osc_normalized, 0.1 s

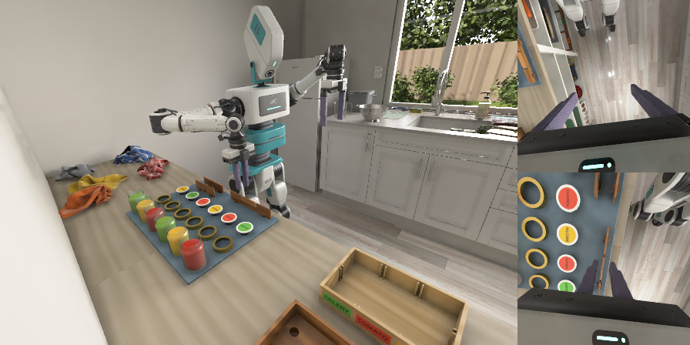R 309 -380 974, 0 0 -100, -1 100 0, 28. L 471 22 1181, 0 0 -100, 0 100 0, 128. Base. Camera 1000 -908 1419, -68 61 -42, 69 72 -7

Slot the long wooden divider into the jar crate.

[0.013, 0.000, -0.064, 0.000, 0.000, 0.000, 0.56, 0.000, 0.000, 0.000, 0.000, 0.000, 0.000, -1.00, 0.000, 0.000, 0.000]
